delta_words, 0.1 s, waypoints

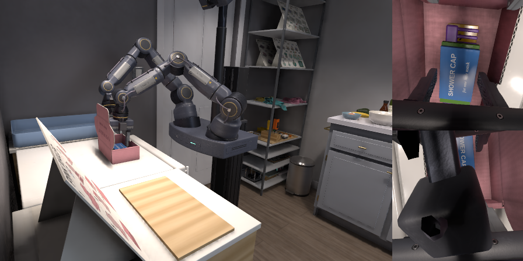R -397 344 1131, 20 94 -28, -81 0 -59, 60. L -341 375 1042, -7 100 -5, 81 8 59, 62. Base. Camera 1271, 1 27 96, 100 -5 0

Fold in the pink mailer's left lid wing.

R down 4 tipaway 0 L right 9 up 53 near 3 tipaway 0 B500500500
